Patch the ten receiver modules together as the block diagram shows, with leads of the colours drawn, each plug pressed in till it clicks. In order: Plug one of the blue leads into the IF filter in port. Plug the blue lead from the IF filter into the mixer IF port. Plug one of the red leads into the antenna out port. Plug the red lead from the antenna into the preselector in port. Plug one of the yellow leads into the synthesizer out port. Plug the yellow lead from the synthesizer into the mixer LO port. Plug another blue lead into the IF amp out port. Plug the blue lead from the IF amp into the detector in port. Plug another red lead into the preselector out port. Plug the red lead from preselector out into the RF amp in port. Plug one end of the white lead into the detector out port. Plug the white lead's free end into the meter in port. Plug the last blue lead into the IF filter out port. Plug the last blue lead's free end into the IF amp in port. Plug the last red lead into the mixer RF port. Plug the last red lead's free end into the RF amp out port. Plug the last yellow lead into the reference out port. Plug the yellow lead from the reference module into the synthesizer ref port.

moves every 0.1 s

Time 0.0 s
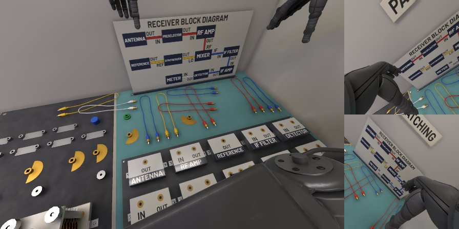C552 R574531341500600500463500593081t513490603i518589604m503590605r489590602l476588586e616524263 L475525343500600500537500407081t513510603i518411604m503410605r489410602l476412586e447488255 E478551

R499499498 L499499498
R499497498 L499498498
R499493498e500494501 L499493498e501495501
R500487499e500488501 L499487499e501488501
R500479499e500480501 L499479499e501480501
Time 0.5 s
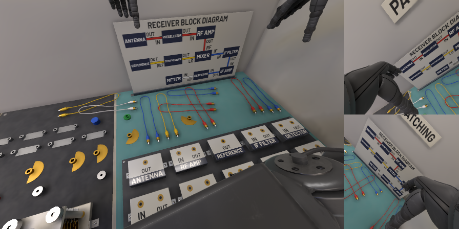C552 R574531340500600500463500593081t513490603i518589604m503590605r489590602l476588586e616523263 L475524343500600500537500407081t513510603i518411604m503410605r489410602l476412586e447488254 E478551

R500473499e500475501 L500473498e501476501
R499466498e498470501 L500467498e501474502
R499467498e499470501 L499467498e501473501
R499468498e499471501 L499468499e501473501
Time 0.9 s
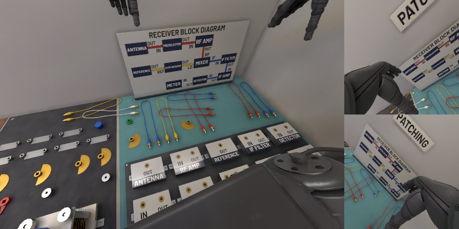C552 R574530341500600500463500593081t513490603i518589604m503590605r489590602l476588586e616523264 L475523343500600500537500407081t513510603i518411604m503410605r489410602l476412586e447488255 E478551

R499470499e500472501 L499471498e501473501
R499472499e500474501 L500473498e501473501
R499473499e500474500 L500473498e501473501
R499473498e500474500 L499472498e501473501
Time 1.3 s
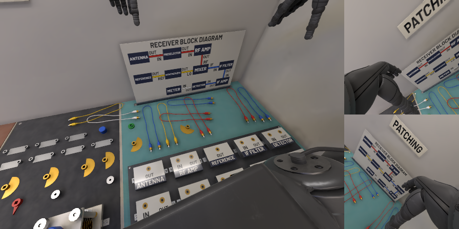C552 R574529341500600500463500593081t513490603i518589604m503590605r489590602l476588586e616523264 L475523343500600500537500407081t513510603i518411604m503410605r489410602l476412586e447488255 E478551

R499472498e500473500 L499471499e501474501
R499473498e500474500 L499473498e501474501
R499473498e500474501 L499474498e501474501
R500473498e500475501 L499474498e500474501
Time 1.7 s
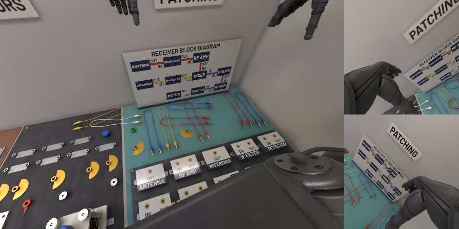C552 R574530341500600500463500593081t513490603i518589604m503590605r489590602l476588586e616522264 L475523343500600500537500407081t513510603i518411604m503410605r489410602l476412586e447488255 E478551

R500472498e500474501 L499473499e501474501
R499473499e500474500 L499473499e501474501
R499472499e500473501 L499472498e501474501
R499473498e500473501 L499473498e501474501
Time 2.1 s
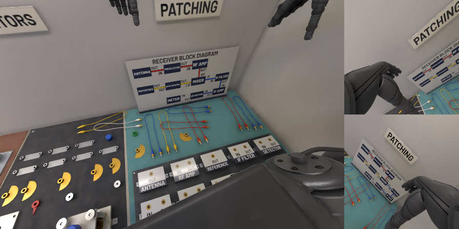C552 R574530341500600500463500593081t513490603i518589604m503590605r489590602l476588586e616523264 L475523343500600500537500407081t513510603i518411604m503410605r489410602l476412586e447488255 E478551

R499475498e501475500 L499475498e500474501
R499481498e502479500 L500481498e500475501
R499488498 L500488498
hold
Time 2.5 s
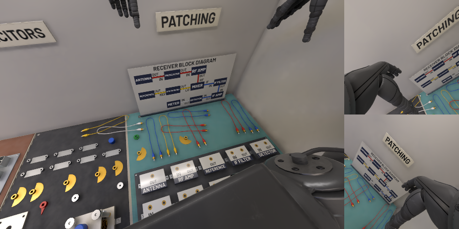C552 R574531341500600500463500593081t513490603i518589604m503590605r489590602l476588586e616524263 L475525343500600500537500407081t513510603i518411604m503410605r489410602l476412586e447488255 E478551

hold
hold
B500500498
B497500489
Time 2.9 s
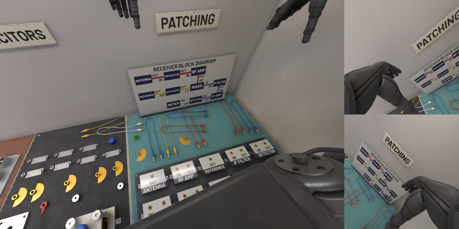C552 R574531340500600500463500593081t513490603i518589604m503590605r489590602l476588586e616524263 L475525343500600500537500407081t513510603i518411604m503410605r489410602l476412586e447488254 E478551

R500498498 B493499475
B488499458
B485498445
B481498434
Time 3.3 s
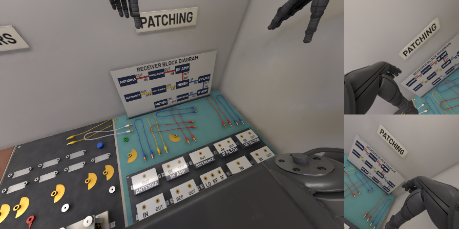C552 R574531340500600500463500593081t513490603i518589604m503590605r489590602l476588586e615524266 L476525343500600500537500407081t513510603i518411604m503410605r489410602l476412586e446488253 E478551

B480498428
B479499426
B480499428
B482498434
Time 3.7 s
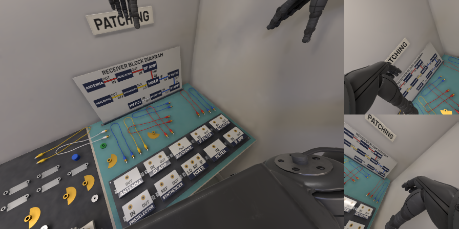C552 R574531340500600500463500593081t513490603i518589604m503590605r489590602l476588586e614523267 L475525343500600500537500407081t513510603i518411604m503410605r489410602l476412586e445488254 E478551

B485498444
B488499457
B492499473
B497500488
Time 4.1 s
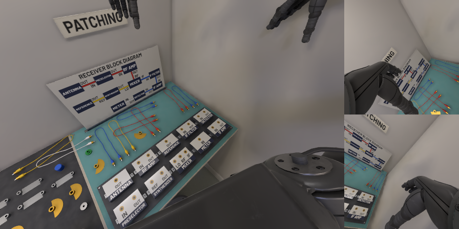C551 R573531341500600500463500593081t513490603i518589604m503590605r489590602l476588586e615523265 L475525343500600500537500407081t513510603i518411604m503410605r489410602l476412586e445488255 E478551

hold
hold
hold
hold
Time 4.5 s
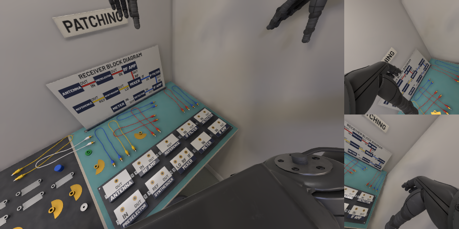C552 R574531341500600500463500593081t513490603i518589604m503590605r489590602l476588586e617523263 L475525343500600500537500407081t513510603i518411604m503410605r489410602l476412586e447488254 E478551

hold
hold
hold
hold
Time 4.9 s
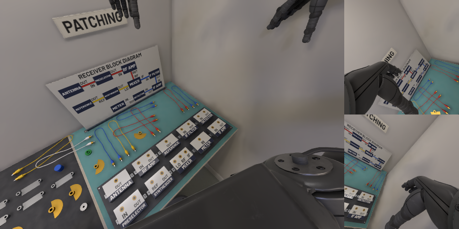C552 R574531341500600500463500593081t513490603i518589604m503590605r489590602l476588586e616523263 L475525343500600500537500407081t513510603i518411604m503410605r489410602l476412586e446488255 E478551

hold
Ri499500500m500493500r500498500
Ri497500500m500474495r500479500l501492504
Ri496500500m501456478r501454487l503466504
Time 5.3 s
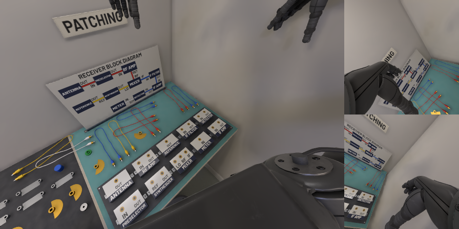C552 R574531341500600500463500593077t513490603i516589604m503570602r490575603l477582589e616524263 L475525343500600500537500407081t513510603i518411604m503410605r489410602l476412586e447488254 E478551

Ri496500500m502458461r502451465l506448486
Rm501476465r502469455l505458463
Rr501491471l502481464
Rr500499488l500499480
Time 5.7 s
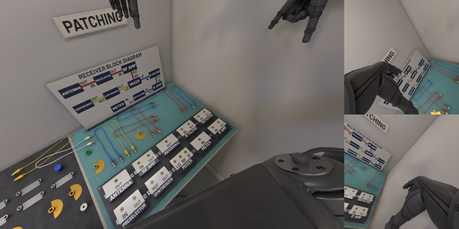C552 R574531341500600500463500593061t513489603i513589604m505537564r491534559l482532555e616523263 L475525343500600500537500407081t513510603i518411604m503410605r489410602l476412586e447488254 E478551

Rm500500498r500500496l500501493
R497502499499500502500t500503501i500492501l501500497 L499501498500499498500
R488515501494500508500t500508501i500487495e498496499 L498510500500494489500e482506507
R477529503488499516500t500510497i500485489e497494501 L496520501500488478500e466511511
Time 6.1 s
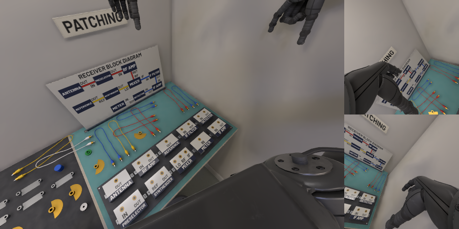C552 R573532341497600498463501593053t513493604i513580604m505537563r492534556l482533551e616524264 L475525343503600500539499408081t513510603i518411604m503410605r489410602l476412586e445488255 E478551

R468541504483500523500t500512491i501489487e499502508 L493529503499481468500e455515512
R462546504479502527500t500511487i501490492e503515517 L491533503498476462500e450518511
R460548502476505530500t500511489i501490497e507529523 L492535502496472457500
R459547500474507532500t501511494i501490500e507535524 L494535501495469454500
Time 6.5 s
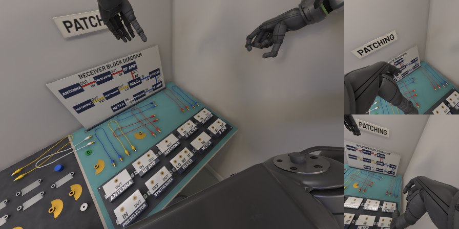C552 R561547342470593477463511592029t513509593i514564591m505537563r492534556l482533551e617526267 L475536345541591504555478420081t513510603i518411604m503410605r489410602l476412586e430494258 E478551

R457546498471509534500t501511498i500495500e506533521 L494535500493465451500e451523502
R456543497470511535500i500499500 L493534499492462449500e452524500
R455541497467515535500t500508498i501491496m500500498r500500499l500500499 L491533499490459447500e457523497
R454538498466517535500t499497500i500498500m501500500r500501500 L490531500489457445500e466517494
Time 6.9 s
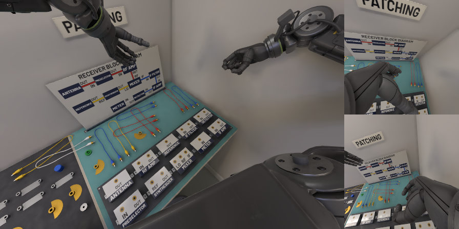C552 R543562341431556454466531589012t514521590i515555590m505537561r492534555l482533550e618536273 L474547346582551528557433453081t513510603i518411604m503410605r489410602l476412586e414500258 E478551

R456536499464520534500t500501500m500500501r500501500 L489530501488456445500e477511493
R457533500463522533500t501502500i500500501m500500501 L490528501488455445500
R458531501462524531500t501513496i502487494m500500498r500500499l500501499 L489527501488455447500
R458529502462525529500t500501500i500501500m500500499r500499500l500500501 L487525500489455449500
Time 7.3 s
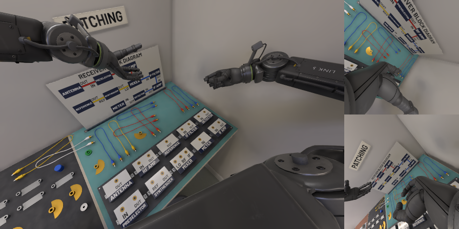C552 R530570341410512458470552580008t514524589i515552590m505537562r492534555l482533549e618543278 L471554348578510561526405482081t513510603i518411604m503410605r489410602l476412586e409502255 E478551

R457528502461525526500i499505502m500500501l500500501 L484525499491455452500
R456527501461525524500m500500501r500500501 L482524498493455455500e530486507
R455526498461524520500 L480524495494455458500e522495510
R454525495461522516500 L479523492494456462500e505507513
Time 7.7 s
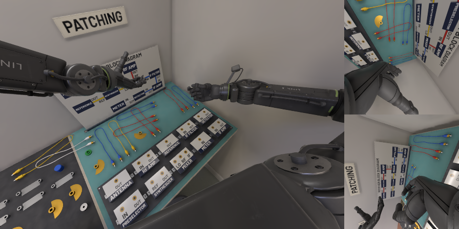C552 R515578343405472489471575559012t514522590i514557592m505537562r492534556l482533550e616552285 L465562349536485592478403493081t513510603i518411604m503410605r489410602l476412586e417498257 E478551

R452523491462519512500 L477523488494457466500e490517513
R450521487463517509500 L477523485494459469500e477527514
R449519483464514506500 L476522481493460470500e468537513
R449520480464512502500e471515539 L476522479492462470500e470536510
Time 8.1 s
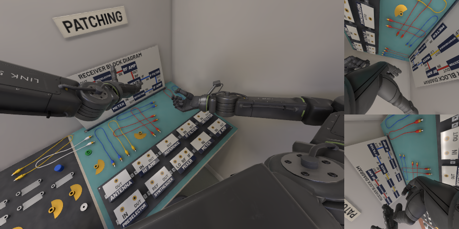C552 R498586341411463527469592524012t514522590i514557592m505537562r492534556l482533550e611562294 L455571345478490597446418479081t513510603i518411604m503410605r489410602l476412586e412505261 E478551

R449521477464509498500 L474521477491462469500e475529506
R450521475464508495500 L472521476490463468500e480522502
R451522474464506492500 L468521476490463465500e479520497
R452522475464506489500 L465522477490463463500
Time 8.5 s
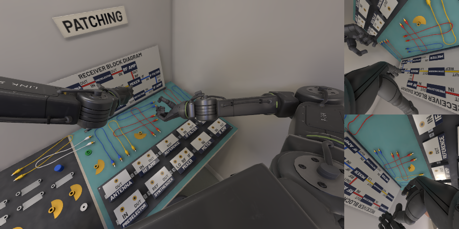C552 R481594334413483546474596487012t514522590i514557592m505537562r492534556l482533550e599566307 L445579337441516579432438461081t513510603i518411604m503410605r489410602l476412586e404514262 E478551

R453523476465506487500 L460523477490462461500
R454524478465508486500 L457523477491462459500
R455525479464510484500 L452524477492461458500
R456525479463512483500 L450525476494460458500e459530464
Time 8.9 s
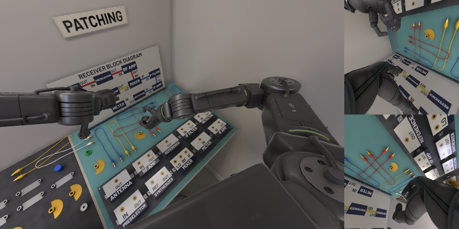C552 R467603328418517555486586451012t514522590i514557592m505537562r492534556l482533550e580568320 L430588328429554546432466435081t513510603i518411604m503410605r489410602l476412586e392522255 E478551

R457523479463514482500 L447525475496460459500e462530459
R458522478463516481500 L445524474497459460500
R459519477463519480500 L444522473499459462500
R460517475464521480500 L443519472500460465500
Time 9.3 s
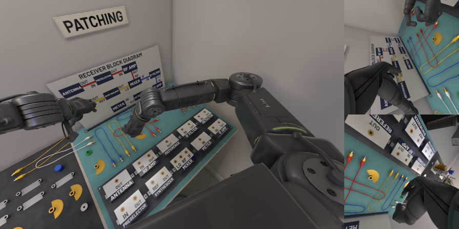C552 R454612321437557553490561422012t514522590i514557592m505537562r492534556l482533550e557569327 L413597319448584514459490409081t513510603i518411604m503410605r489410602l476412586e380533240 E478551

R461516472465523479500 L445516471501461469500
R462517470466524479500e432504495 L447513471502463473500e484523448
R464520468468524479500e435506490 L451510472503466477500e490519453
R465525467470524480500e439511485 L456507474503470481500
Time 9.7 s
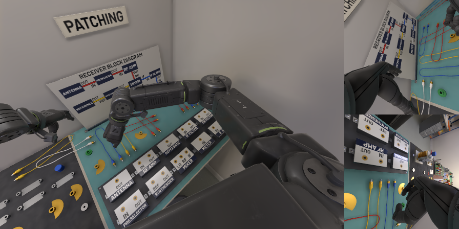C552 R443619313464584540480535408012t514522590i514557592m505537562r492534556l482533550e535570326 L398602311472596501493499400081t513510603i518411604m503410605r489410602l476412586e374541222 E478551

R468531466472524480500 L471504481502479487500
R470537466475523481500
R473542467477521482500
R476545470481518485500
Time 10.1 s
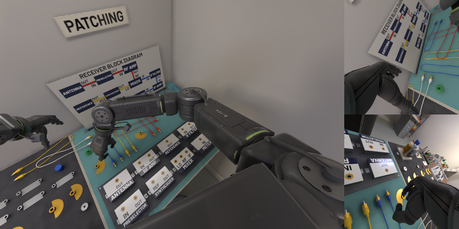C552 R433632300496599515459512410012t514522590i514557592m505537562r492534556l482533550e517577319 L391603306483599498512500401081t513510603i518411604m503410605r489410602l476412586e374544215 E478551

R484545478487512490500 L501499500
R492541488
R499531495
R502519499500501500500
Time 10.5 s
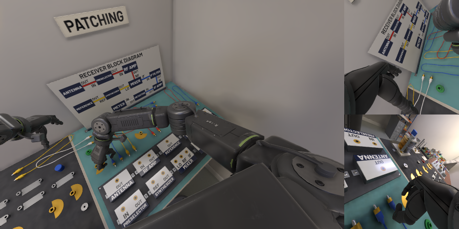C552 R430645295504600506452507412012t514522590i514557592m505537562r492534556l482533550e509585311 L391603306483599498512500401081t513510603i518411604m503410605r489410602l476412586e374544215 E478551

R502509500
hold
hold
hold
hold
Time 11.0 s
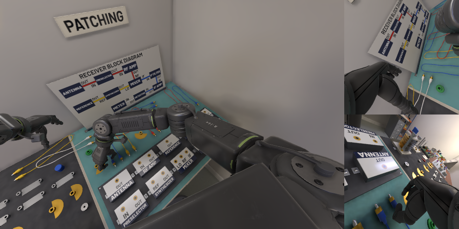C552 R430647295504600506452507413012t514522590i514557592m505537562r492534556l482533550e509586311 L391603306483599498512500401081t513510603i518411604m503410605r489410602l476412586e373544215 E478551

hold
R502498499 L503498499
R503498499
L503498499
hold
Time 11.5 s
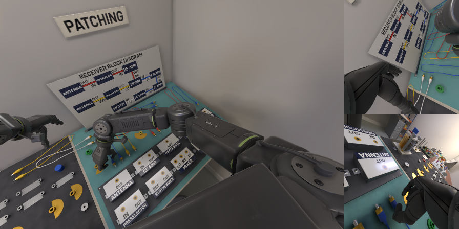C552 R430647295504600506452507413012t514522590i514557592m505537562r492534556l482533550e509586311 L391603306483599498512500401081t513510603i518411604m503410605r489410602l476412586e373544215 E478551

hold
hold
R502504501
R502509502
R502512502500500501500
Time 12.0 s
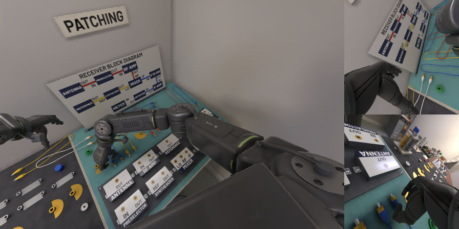C552 R430648296504600506452507413012t514522590i514557592m505537562r492534556l482533550e509587311 L391603306483599498512500401081t513510603i518411604m503410605r489410602l476412586e373544215 E478551

R502512502e498503497
R502511501
R502508500
R501505499
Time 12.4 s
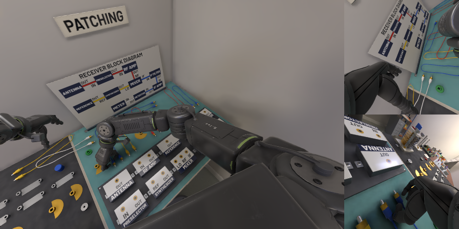C552 R430652296503600506452507413012t514522590i514557592m505537562r492534556l482533550e509588310 L391603306483599498512500401081t513510603i518411604m503410605r489410602l476412586e373544215 E478551

hold
hold
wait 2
R502500500
R502501500500501500500
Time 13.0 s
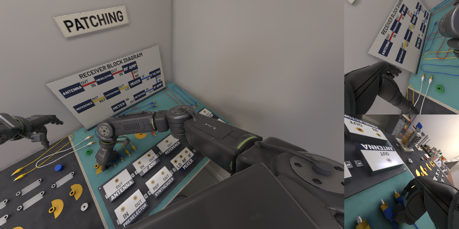C552 R430652296503600506452507413012t514522590i514557592m505537562r492534556l482533550e509588309 L391603306483599498512500401081t513510603i518411604m503410605r489410602l476412586e373544215 E478551

R502502500
R502503499
R502504499
R501499500
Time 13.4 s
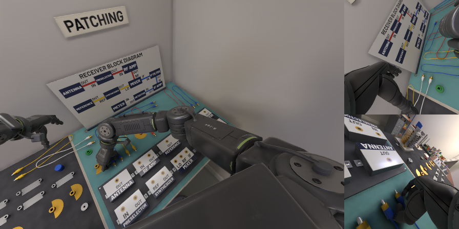C552 R430653296503600506451507413012t514522590i514556590m505537562r492534556l482533550e509589309 L391603306483599498512500401081t513510603i518411604m503410605r489410602l476412586e373544215 E478551

R502498500
hold
Ri500501501
hold
hold
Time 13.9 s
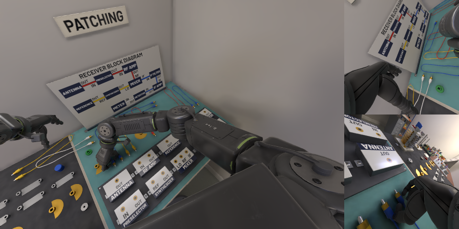C552 R430653296503600506451507413012t514522590i514557592m505537562r492534556l482533550e509588309 L391603306483599498512500401081t513510603i518411604m503410605r489410602l476412586e373544215 E478551

R501500499502509499500
R501500499503517498500t500503500i500497500
R501500499503517498500t500505500i500495500
Rt501504500
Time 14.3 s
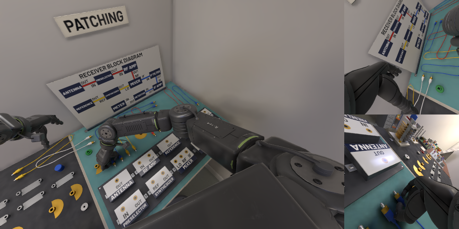C552 R430653296506599508439510422007t514525590i515554592m505537562r492534556l482533550e511588311 L391602306483599498512500401081t513510603i518411604m503410605r489410602l476412586e373544215 E478551

Rt501503500i501495500
Ri500495500
Rt500502500i501495500
Rt499500500i500497500
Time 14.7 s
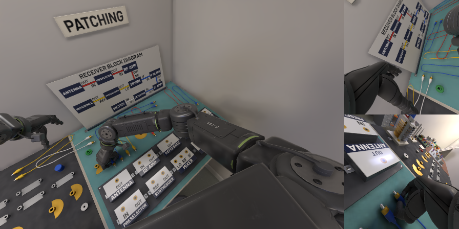C552 R430653296507599508437510423003t515527591i515549592m505537562r492534556l482533550e512588311 L391603306483599498512500401081t513510603i518411604m503410605r489410602l476412586e373544215 E478551

Rt501508495i502492495m500500499r500500499l500500499
Rt503518489i504484488m500500497r500500497l501500498
Rt504524483i505479482
Rt504522485m500500497r500500498l501500498
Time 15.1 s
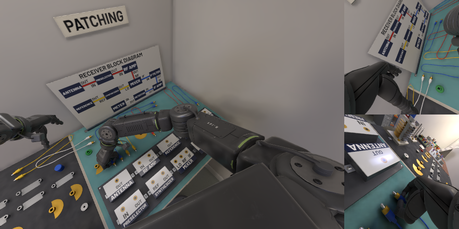C552 R430653296507599508437510423000t515530588i516547590m506537559r492534553l483533549e512588311 L391603306483599498512500401081t513510603i518411604m503410605r489410602l476412586e373544215 E478551

Rt504523486i506478483m500500497r500500498l501500498
Ri505478483r500500498
Rm500500497r500500498l500500498
Rt504523485i506478482r500500498l500500498
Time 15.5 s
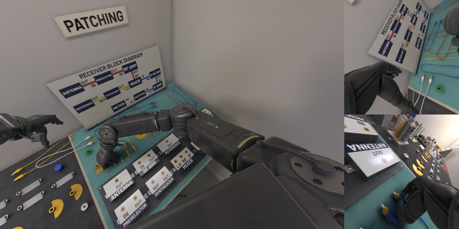C552 R430653296507599508437510423000t515530589i516547591m506537556r492534551l483533546e512588311 L391603306483599498512500401081t513510603i518411604m503410605r489410602l476412586e373544215 E478551

hold
Ri506477481m500500498r500500498l500500498
R501497499t503520488i505480485r500501498
R501493499t502517490i504482487m500501498l500501499
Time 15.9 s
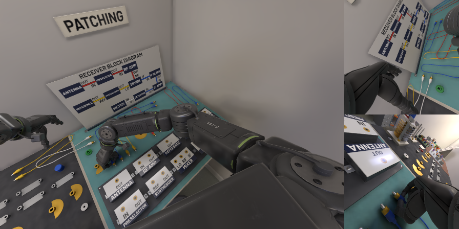C552 R430652296507599508437510423000t515530589i515547591m506537554r492534549l482533544e512588311 L391603306483599498512500401081t513510603i518411604m503410605r489410602l476412586e373544215 E478551

R502485499500501500500t502516491i504483488r500501499l500501499
R502474499500503500500t503514492i504484489
R504461498499507504500t502513493i503485490r499501499l500501499
R506447496499513511500t502513494e531479525
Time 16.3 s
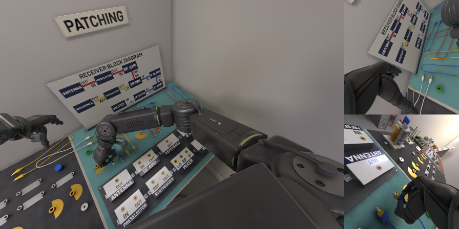C552 R431644296505600508434509426000t515529589i516547591m506538553r492535548l482534543e514585314 L391603306483599498512500401081t513510603i518411604m503410605r489410602l476412586e374544215 E478551

R510436493500521523500t502513494i503486491e551481530
R515427490500530536500t502512494r500501499e570492527
R517419485497535540500i503487491e572511514
R517412483490537532500e553518503
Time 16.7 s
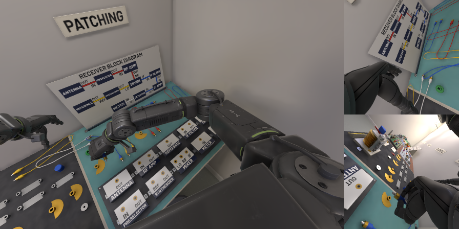C552 R433624294477597511416486447001t514529589i515547591m506538553r491536547l482535543e533582322 L391603306483599498512500401081t513510603i518411604m503410605r489410602l476412586e373544215 E478551

R514408484484537520500e525515498
R511409488482536511500e501504499
R507412491483536506500e481489502
R505414494486536504500e470460510
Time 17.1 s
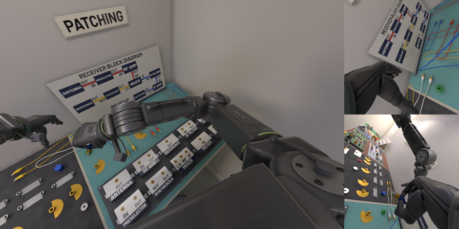C552 R436594289463593507407464488001t514529589i515547591m506538553r491536547l482535543e537584323 L391603306483599498512500401081t513510603i518411604m503410605r489410602l476412586e373544215 E478551

R502416497489537504500e464428514
R500417499494537505500e467399514
R498419500499535508500e476374504
R498421500503531513500t503512495e489364489
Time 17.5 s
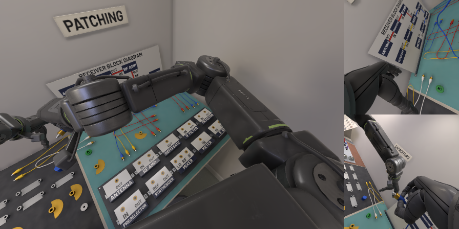C552 R436564289462591516415459533001t514529589i515547591m506538553r491536547l482535543e526556326 L391602306483599498512500401081t513510603i518411604m503410605r489410602l476412586e373544215 E478551

R499422500507525517500e503368475
R500423500510518519500e514384464
R502424499511511519500e523403459
R503426499511505518500e524432465
